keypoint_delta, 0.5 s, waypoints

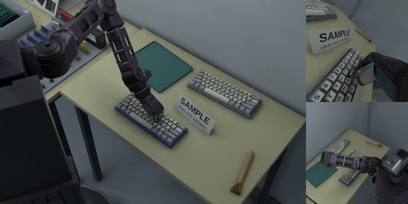R -18 1206 943, 0 100 1, 76 1 -66, 4, tips 13 28 104, 13 52 105, 5 37 55, -8 35 49, -18 34 45. Base. Camera 1260, -2 76 65, 100 2 0

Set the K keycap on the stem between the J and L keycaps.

R501505501503499498495499503t500507498i501493498m500500500r500500500l500500500 B500500500
